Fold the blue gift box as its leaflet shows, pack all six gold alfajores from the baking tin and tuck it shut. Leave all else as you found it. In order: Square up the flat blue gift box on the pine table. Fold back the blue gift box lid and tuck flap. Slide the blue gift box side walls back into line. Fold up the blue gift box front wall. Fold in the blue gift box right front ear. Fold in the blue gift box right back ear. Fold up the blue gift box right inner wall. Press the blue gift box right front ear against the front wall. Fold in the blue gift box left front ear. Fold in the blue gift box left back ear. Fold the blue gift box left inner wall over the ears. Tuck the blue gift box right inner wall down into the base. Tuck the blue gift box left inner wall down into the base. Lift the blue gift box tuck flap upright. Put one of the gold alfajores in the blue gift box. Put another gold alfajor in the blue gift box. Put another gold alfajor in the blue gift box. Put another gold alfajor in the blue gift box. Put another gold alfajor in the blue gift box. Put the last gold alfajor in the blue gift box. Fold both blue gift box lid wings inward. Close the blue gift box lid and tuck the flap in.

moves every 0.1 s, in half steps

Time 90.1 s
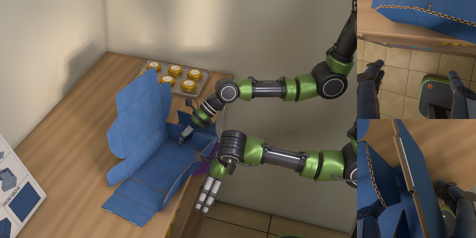C536 R522765599471591529567498574079t500452645i512548647m488548646e635704602 L531761521470595489524519595126t500575645i512427646m488426647e631705497

Rm500500501 L421504524507494482500
Rt500498501 L424502541509494478500
Rm500500501 L434502559509496476500
Rt500497501 L452502573510498473500
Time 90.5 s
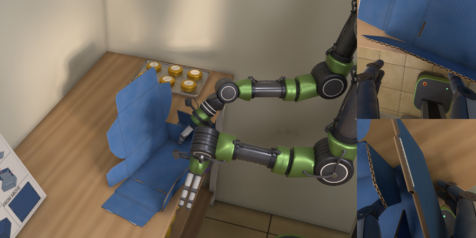C536 R522765599471591529567498574078t500453645i512548647m488548646e635704602 L520761528482598493522511597126t500575645i512427646m488426647e612706500

L471502581506500471500
Rt500496501 L490500587503502470500
L508500588500504473500
Rm500499501 L523502582499506478500t500505498
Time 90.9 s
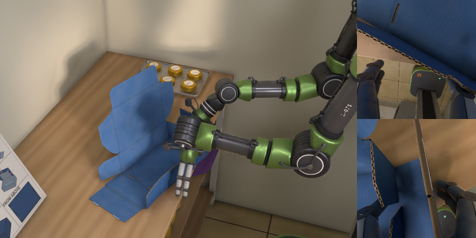C536 R521765599471591530568498573082t500450646i512548647m488549646e635704602 L519762541499600494526506596126t500570648i512427646m488426647e598703504

L537502570500504483500t500507497
L541502552499502488500t500509496
L539502536500500493500t500509496
Rt500504500i500497500m500496501 L529502523t500508497
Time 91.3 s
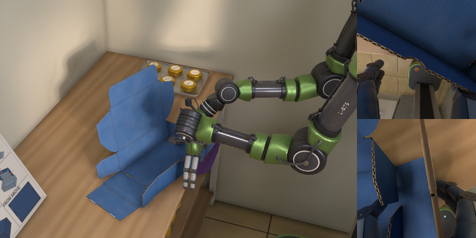C536 R521765599471591530568498573082t500449646i512548647m488549646e635704602 L526763550506600493529505596126t500576645i512427646m488426647e597703507

Rt500507500i500495500m500494500 L518502511t500505498
hold
Rt500502500i500502500m500499500 Lt500499500
Lt500496501
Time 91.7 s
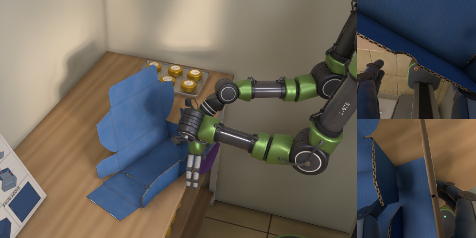C536 R521765599471591529568498573081t500449645i512545647m488549646e635704602 L527763551506600493528505596126t500579644i512427646m488426647e599703507

Rt500502501m500498501 Lt500496502
hold
Rt500503501 L508498494
Rm500498502 L518494487
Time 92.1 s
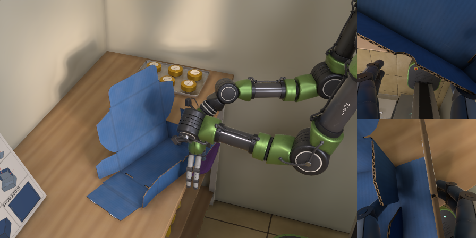C536 R521765599471591529568498573082t500449645i512547647m488549646e635704602 L528763550506600493528505596126t500576646i512427646m488426647e599703506

Rt500504501m500497502 L537480483501500504500
L551464482502502513500
R510506503t500504501 L559444479505502524500
R510486503 L557430473507502530500
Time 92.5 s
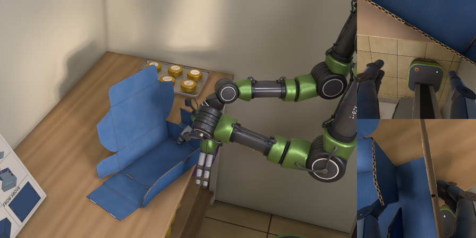C536 R522765599472591530568497573081t500449646i512548647m488548647e635704602 L536756547497600495528506596126t500575646i512427646m488426647e610705502

R510456503t500505501m500497501 L535428457507502530500
R508426501m500499500 L508430440505502526500
R506404498t500500499m500501499 L480438425502502523500
R508396497t500498499 L461444417501502522500
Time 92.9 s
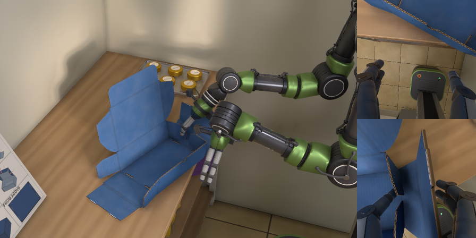C536 R523753600472591530567496574076t500454646i512548647m488546647e636704602 L536745537481598498529507596126t500575646i512427646m488426647e622706498

R510388493503504500500t500497499m500502499 L452448411500502520500
R510384490502508503500 L449450414499500518500
R513378483502512503500 L462464436498500514500
R514380482504512505500
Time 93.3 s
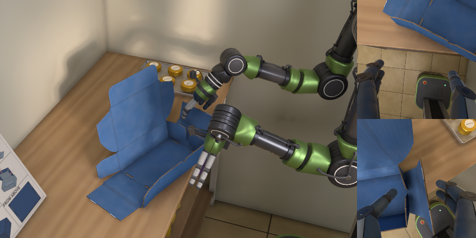C536 R524733598472590532571497571079t500451645i512548647m488548647e636704601 L528737524472596499528510595126t500575646i512427646m488426647e621706498

R512412486
R508452494501506502500
L500498500
hold
